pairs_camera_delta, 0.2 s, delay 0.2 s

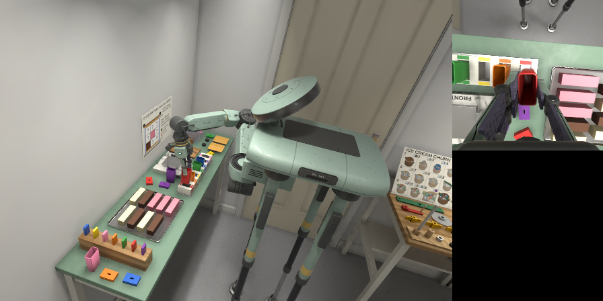R -199 97 1304, 6 87 49, -19 50 -85, 25. Base. Camera 947, 14 -84 -53

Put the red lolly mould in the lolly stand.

position x=+3 y=+6 z=+10 rotation rx=-0.5 ry=+4.0 rz=+2.2 grip=-4
